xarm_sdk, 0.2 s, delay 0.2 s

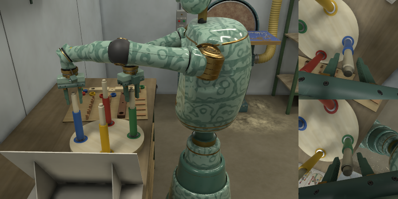R 349 108 231, -1 0 -100, -74 -67 0, 44. L 598 147 229, 0 2 -100, 97 24 0, 44. Base. Camera 197 1200 769, 6 -89 -45, -100 -6 -2
right.set_servo_cartesian([349.2, 107.6, 230.8, 179.9, 0.4, -47.9])
right.set_gripper_position(339)
left.set_servo_cartesian([598.2, 147.4, 229.5, -180.0, -1.0, 104.2])
left.set_gripper_position(341)
base.move(0.0, 0.0, 0.0)

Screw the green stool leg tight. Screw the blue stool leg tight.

right.set_servo_cartesian([348.8, 108.4, 230.8, 179.8, 0.3, -82.2])
right.set_gripper_position(123)
left.set_servo_cartesian([597.6, 146.6, 228.9, -179.2, -0.8, 69.9])
left.set_gripper_position(124)
base.move(0.0, 0.2, 0.0)
